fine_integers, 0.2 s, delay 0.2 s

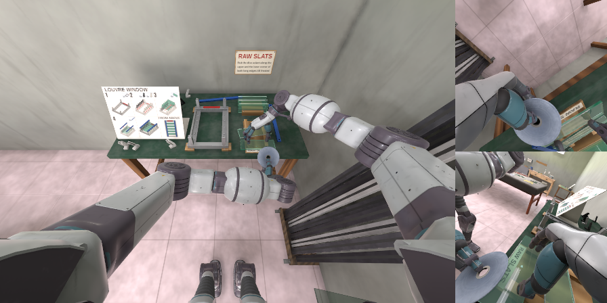R 685 -173 49, -20 0 -98, -11 99 3, 89, tips 24 2 153, 34 111 155, 10 112 153. L 563 -227 -14, 99 -7 -8, 8 -3 100, 2, tips 20 -43 153, 35 -67 154, 8 -63 153. Base. Head 0 54. Camera 110 -1 727, 59 0 -81, 0 -100 0
68450,-17289,4899,1631,-29363,-216,8868,2408,202,15264,3355,11063,15473,973,11157,15271,56349,-22656,-1403,13153,12057,11391,200,1956,-4265,15340,3457,-6714,15390,832,-6295,15296,0,0,0,16,9507

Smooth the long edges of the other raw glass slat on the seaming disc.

68063,-17525,2284,1667,-29113,-361,8549,2118,506,15331,3351,11069,15471,879,11100,15455,56055,-12893,-2379,13406,12034,11166,0,2557,-7804,13941,3130,-5456,14960,783,-5525,14864,0,0,0,16,9505
